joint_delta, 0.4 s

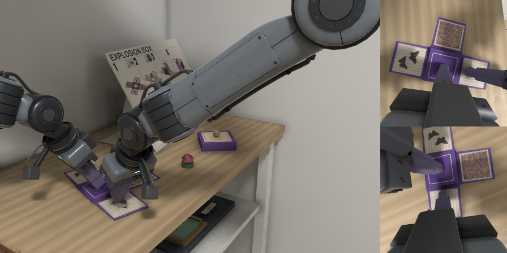R joints -10 21 -58 83 10 -31 13, 245 -28 19, 39 32 -86, 64 -77 0, 0. L joints -14 10 -33 80 -10 -34 -8, 295 24 24, 31 -39 -87, -77 -63 0, 0. Torso joints 786. Base. Camera -436 -154 410, 94 -4 -33, -4 -100 0

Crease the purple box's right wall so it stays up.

R501496499490497503501501 L453539515606483448520501 B500500500
